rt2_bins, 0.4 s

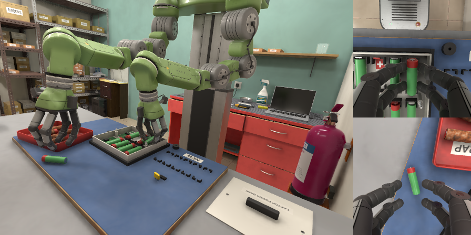R 697 -38 80, 15 0 -99, -92 -37 -14, 32, tips 19 -24 147, 18 24 147, -18 24 147, -18 -24 147. L 431 76 50, -19 0 -98, 1 100 0, 13, tips 19 14 146, 18 -14 146, -18 -14 146, -18 14 146. Base. Camera 878 488 314, -78 -55 -28, -59 80 9

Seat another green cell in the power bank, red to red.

0 130 126 116 128 125 170 190 128 128 128 128 128 128 128 128 128 128 128 128 128 128 126 128 128 128 255 128 128 128 128 128 128 128 128 128 128 128 128 128 128 128
